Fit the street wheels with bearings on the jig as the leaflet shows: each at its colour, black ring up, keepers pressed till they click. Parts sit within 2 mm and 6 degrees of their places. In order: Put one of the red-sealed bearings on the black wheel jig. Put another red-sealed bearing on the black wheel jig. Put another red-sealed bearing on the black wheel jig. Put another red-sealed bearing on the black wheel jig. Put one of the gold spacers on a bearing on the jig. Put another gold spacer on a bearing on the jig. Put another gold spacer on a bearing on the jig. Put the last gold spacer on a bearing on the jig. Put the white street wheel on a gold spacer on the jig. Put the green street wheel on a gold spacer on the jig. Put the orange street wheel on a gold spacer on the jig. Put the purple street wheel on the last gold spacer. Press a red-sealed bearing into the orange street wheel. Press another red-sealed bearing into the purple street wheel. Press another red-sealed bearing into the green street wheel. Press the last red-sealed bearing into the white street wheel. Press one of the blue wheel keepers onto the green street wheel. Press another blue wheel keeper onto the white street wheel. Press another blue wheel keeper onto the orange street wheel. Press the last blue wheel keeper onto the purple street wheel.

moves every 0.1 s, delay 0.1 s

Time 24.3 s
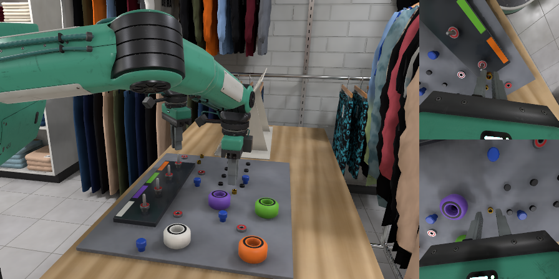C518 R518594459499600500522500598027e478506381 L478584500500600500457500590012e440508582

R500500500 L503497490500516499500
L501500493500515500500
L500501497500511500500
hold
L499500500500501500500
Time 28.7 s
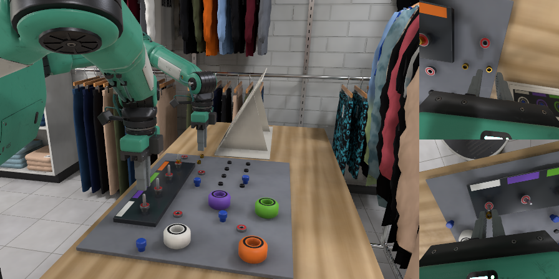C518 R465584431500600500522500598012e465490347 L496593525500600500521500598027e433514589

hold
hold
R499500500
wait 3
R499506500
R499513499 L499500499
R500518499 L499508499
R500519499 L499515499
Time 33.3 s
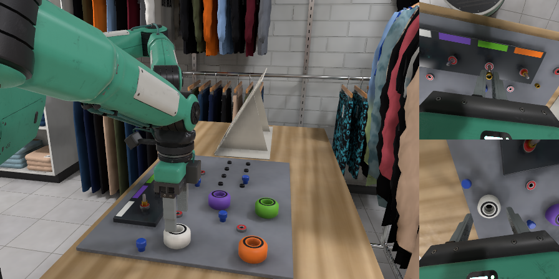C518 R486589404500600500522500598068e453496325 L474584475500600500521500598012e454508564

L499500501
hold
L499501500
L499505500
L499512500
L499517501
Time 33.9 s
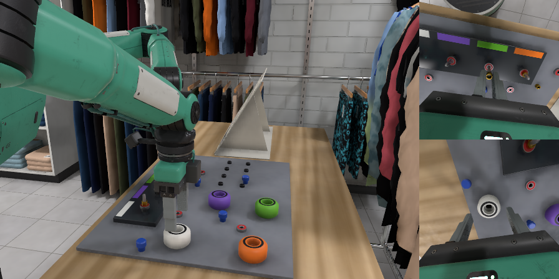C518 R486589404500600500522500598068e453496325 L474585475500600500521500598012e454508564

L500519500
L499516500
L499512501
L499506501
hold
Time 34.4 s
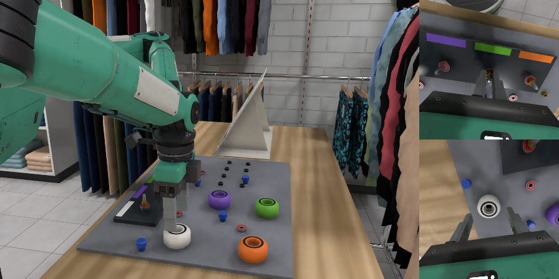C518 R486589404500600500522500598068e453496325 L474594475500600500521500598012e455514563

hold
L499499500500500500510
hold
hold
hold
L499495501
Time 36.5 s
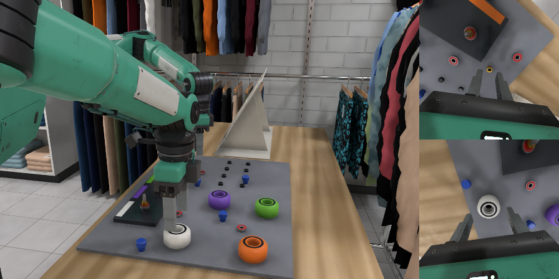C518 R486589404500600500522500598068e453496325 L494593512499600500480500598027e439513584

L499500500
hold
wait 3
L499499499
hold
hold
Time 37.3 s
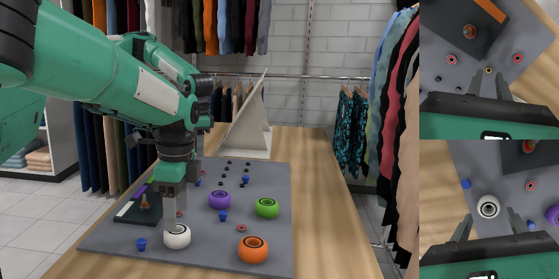C518 R486589404500600500522500598068e453496325 L494593512500600500478500598027e439513584

hold
L499508500
L500515500
L499518500
L499513500
L499508500
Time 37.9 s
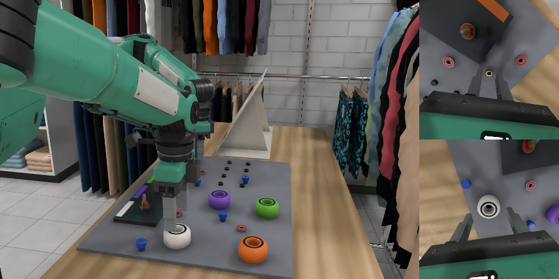C518 R486589404500600500522500598068e453496325 L494599512500600500478500598027e440517583

hold
hold
L499498500500500499473
hold
L499499500500500500500
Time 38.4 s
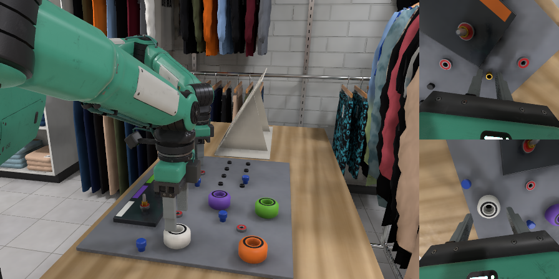C518 R486589404500600500522500598068e453496325 L494600512500600500478500598016e440517583

hold
L499498499
L498491498
L496484494
L491479481
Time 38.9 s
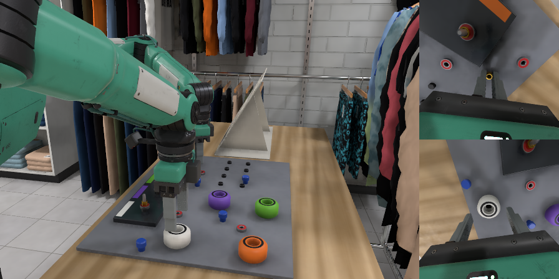C518 R486589404500600500522500598068e453496325 L494599511500600500478500598012e440517583

L486479467e513489485
L483482457e518490479
L481485453e520492475
L479487452e521493472
L479487452
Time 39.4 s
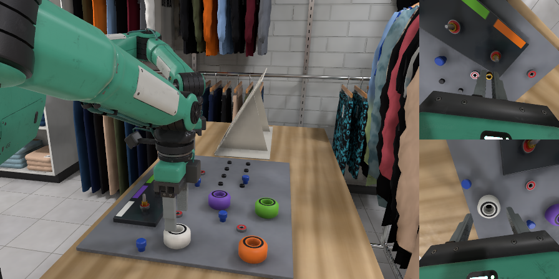C518 R486589404500600500522500598068e453496325 L487590495500600500478500598012e446511575

L480487452
L479487452
L480487452
L480488453
L481491456e516494463
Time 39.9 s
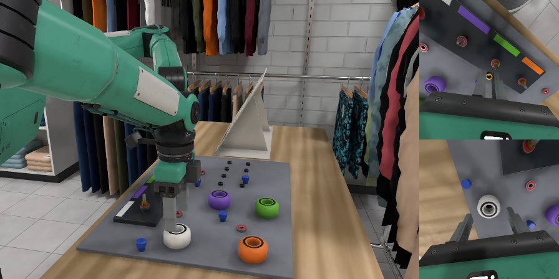C518 R486589404500600500522500598068e453496325 L477584470500600500478500598012e457508558

L483495462e513496466
L488502475e509501475
L493508487
hold
L499502500
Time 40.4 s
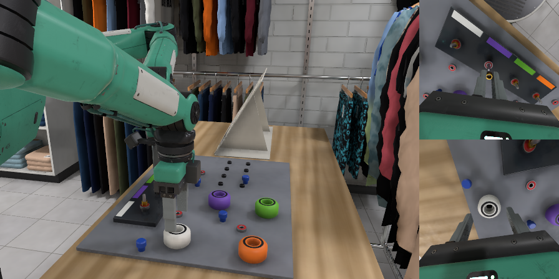C518 R486589404500600500522500598068e453496325 L469583453500600501478499598012e463507543

hold
hold
R499505501 L499506501
R499512501 L499513501
R499519501e506516502 L499518501
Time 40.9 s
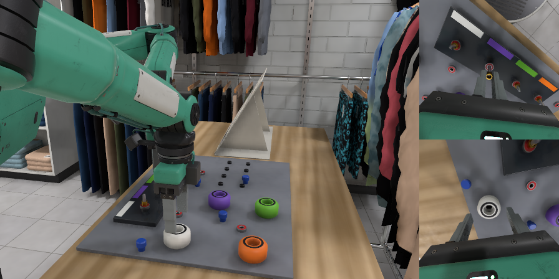C518 R486591404500600500522500598068e453497326 L469586453500600500478500598012e463509543

R499521501e505523498 L499519501
R499518500 L499517500
R499512500 L499512500
R498505501
hold
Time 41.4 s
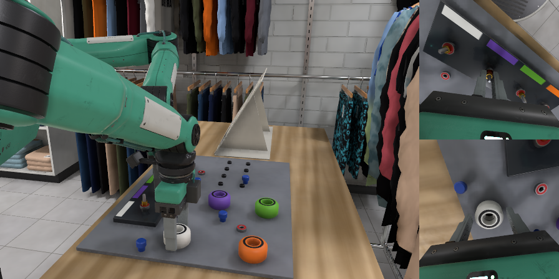C518 R486599404500600500522500598068e455504325 L469594453500600500478500598012e464513542

L499499501
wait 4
L499499502
hold
hold
hold
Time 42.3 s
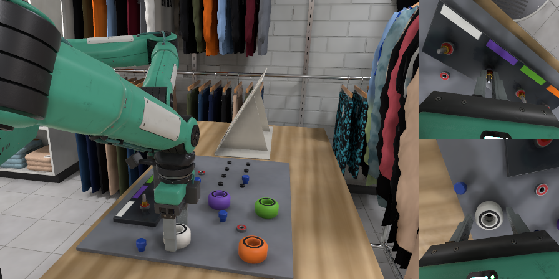C518 R486599404500600500522500598068e455504325 L469594453500600500478500598012e463513543

R499499501500500500460 L499500501500500500510
R499499501500500500460
R499499501500500500460
R499499500500500500490
R499499500500500499490 L499494500
R499499501500500499490 L499485500
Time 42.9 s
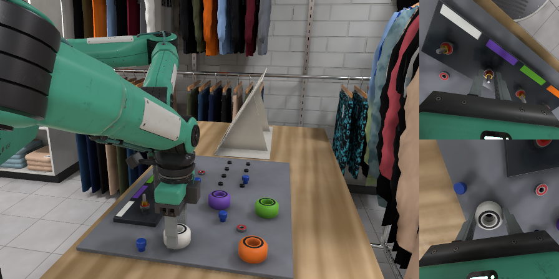C518 R486599404500600500522500598053e455504325 L469594453500600500478500598022e463513543

L500476500500502500500
L501472500500505500500
L511476498500506500500
L526485493500507500500
L540495488500507500500
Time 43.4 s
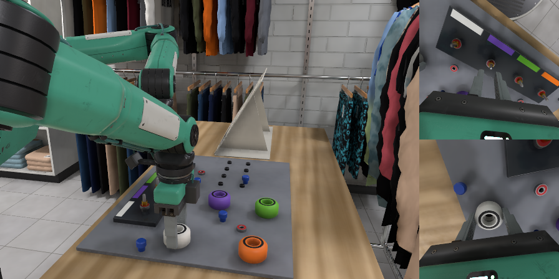C518 R485599404500600500522500598053e455504325 L473583452500600500485500599022e463508543

L548500485500508500500
L552502485500508499540
L553503485500508499540e507509471
R499494501 L552503485500508499540e507508466
R497486503 L552503484500508499520
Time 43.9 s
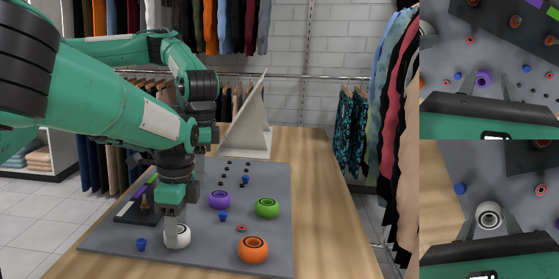C518 R485599404500600500522500598053e455504325 L499583444499600500499500600058e466511532

R490478512 L553503484499508499500
R480474525 L553503485499508499500
R471474536e513484522 L551503486500508499500
R468476542e517483529 L547503487500507499500
R468480541e518486533 L537505489500507499500
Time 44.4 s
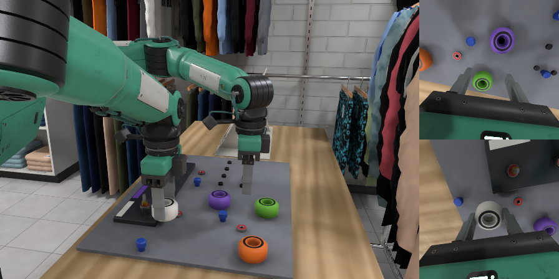C518 R476587417501600500522500598053e459497333 L528585435499600500515500599067e468519505

R470482538500500501500e516488532 L524506494500506498500
R475487531 L512506497500505498500
R482494522
R490500512
hold
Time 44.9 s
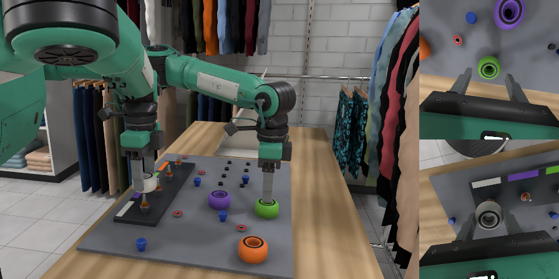C518 R465582430500600500522500598053e464492344 L535588432500600500522500598067e466522495

hold
R499499501
hold
R499502501
R499508500
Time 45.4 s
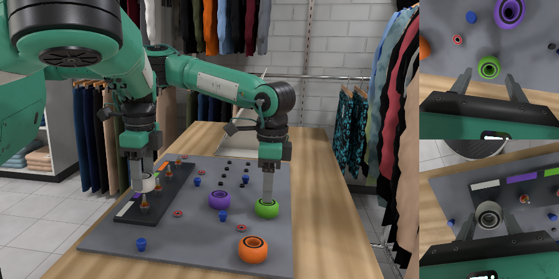C518 R465582431500600500522500598053e465493345 L535588432500600500521500598067e466522495

R498514500 L499502501
R498519501 L499508501
R499519501 L498515501
R499518501 L498520501
R500514501e504506504 L498520501
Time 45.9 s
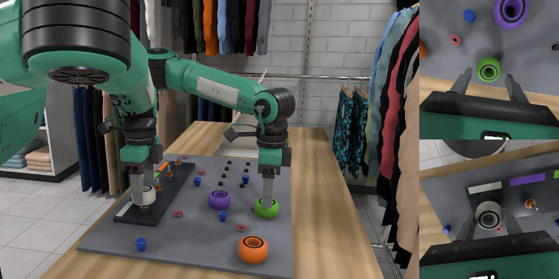C518 R465591431500600500522500598053e467497346 L535592432500600500521500598067e466524494

R499510500 L498515501
R499505500 L498508501
R498502501
hold
R499499501
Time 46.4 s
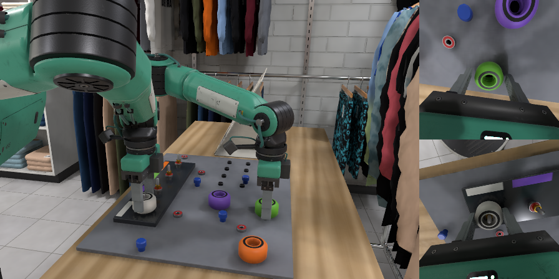C518 R465595431500600500522500598053e468499347 L535598432500600500521500598067e466528493

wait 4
L498498501
hold
hold
hold
R499499501500500500510 L498499501500500500460
L498499501500500500460
L499499501500500500460
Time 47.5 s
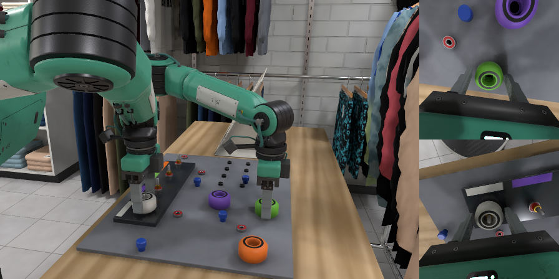C518 R465595431500600500522500598063e468500347 L535598432500600500521500598055e466528493

L499499501500500500490
L498494502500500500490
L496487502500500500490
L491479506
L481476513
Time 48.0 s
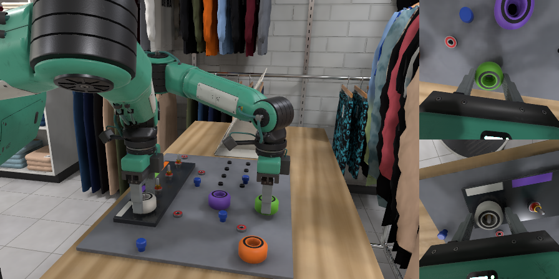C518 R465595431500600500522500598063e468500347 L534594433500600500521500598052e466525497

L471477521
L462482527
L456487530
L454491531
R499494500 L454492531
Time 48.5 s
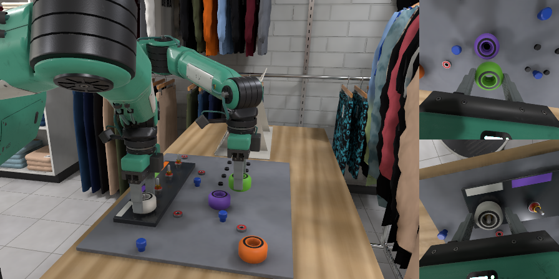C518 R465595431500600500522500598063e468500347 L518586445501600500521500598052e468517520

R499486500 L454492531
R499477500 L454492532e489488543
R500472499 L454493532
R509475494 L454492531
R523485485 L454493531
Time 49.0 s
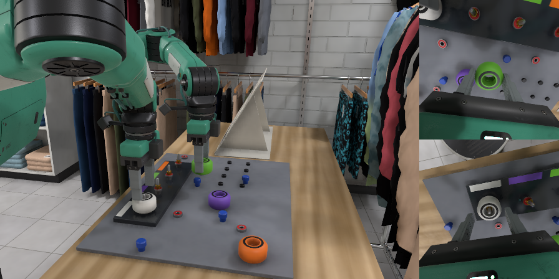C518 R465585430500600500522500598063e466495345 L495583461501600500521500598052e463510544

R536494477 L457493529
R543500472e489504479 L461495527
R545502470500500500505 L468498521
R546503469 L478502515
R546503469 L488503508
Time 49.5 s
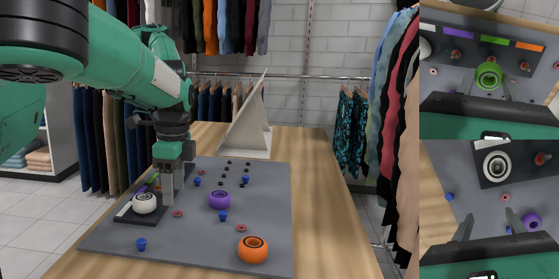C518 R485584417499600501522500598068e460496335 L476580474500600500521500598052e455507562

R547503470 L495502503
R546502470e499505497
R546502470
R544501471
R540503473
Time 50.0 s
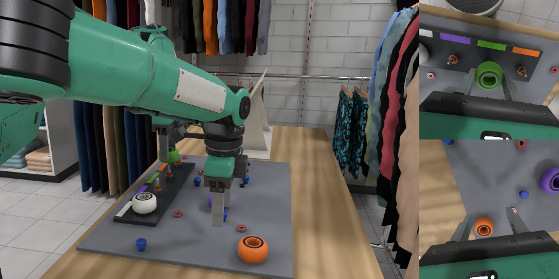C518 R510586401499600501522500598068e458500330 L474581475500600500521500598052e453508564

R532504479
R520506487
R510505494
hold
R500500500
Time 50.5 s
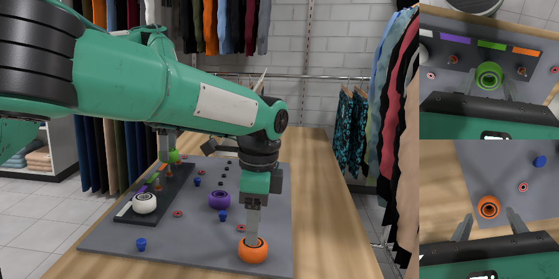C518 R522589393499600500522500598068e459504331 L474581475500600500521500598052e453508564

R499499501500500499500
hold
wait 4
L499500500
hold
hold
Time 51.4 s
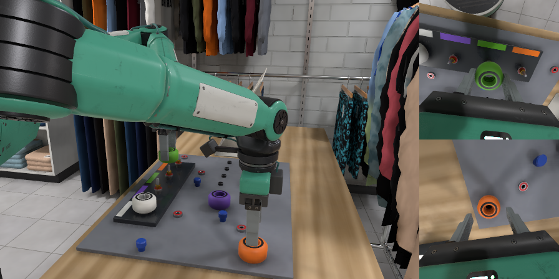C518 R522589393500600500522500598068e459504330 L474582475500600500521500598052e454508564

hold
L499505500
R499500500 L499511500
R499505500 L499517501
R499512500 L499519501e502510499
R499518501 L499519500e502508499
